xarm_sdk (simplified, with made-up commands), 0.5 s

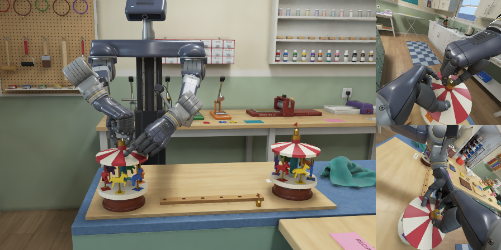R 687 -76 213, 1 3 -100, 30 95 3, 10, tips 14 29 124, 15 64 126, 7 44 70, -10 40 62, -21 41 56. L 692 -47 186, -13 -74 -66, -98 18 0, 43, tips 20 -7 125, 18 -86 126, 6 -44 70, -10 -41 62, -21 -40 56. Base. Camera 1675 20 470, -97 10 -21, 10 99 1
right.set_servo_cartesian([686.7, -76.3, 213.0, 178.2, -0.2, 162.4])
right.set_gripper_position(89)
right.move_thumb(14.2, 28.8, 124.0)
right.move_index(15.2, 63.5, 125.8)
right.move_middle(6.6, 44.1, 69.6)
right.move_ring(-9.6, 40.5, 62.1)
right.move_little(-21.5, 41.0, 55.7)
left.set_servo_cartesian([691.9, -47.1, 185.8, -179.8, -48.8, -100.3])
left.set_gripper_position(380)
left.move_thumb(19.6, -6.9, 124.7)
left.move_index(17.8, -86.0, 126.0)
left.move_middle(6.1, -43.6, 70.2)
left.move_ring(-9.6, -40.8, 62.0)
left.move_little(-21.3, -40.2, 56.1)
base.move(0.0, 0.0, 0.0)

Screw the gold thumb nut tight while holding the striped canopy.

right.set_servo_cartesian([687.7, -76.6, 211.8, 178.2, -0.2, 162.3])
right.set_gripper_position(129)
right.move_thumb(2.8, 26.8, 124.0)
right.move_index(26.9, 65.9, 125.9)
right.move_middle(6.6, 44.1, 68.8)
right.move_ring(-9.6, 40.5, 62.2)
right.move_little(-21.3, 41.0, 55.7)
left.set_servo_cartesian([690.0, -48.8, 174.0, -181.6, -48.1, -99.2])
left.set_gripper_position(349)
left.move_thumb(15.6, -9.0, 124.7)
left.move_index(15.3, -84.1, 125.9)
left.move_middle(6.1, -43.6, 70.3)
left.move_ring(-9.7, -40.9, 62.5)
left.move_little(-21.1, -39.7, 56.4)
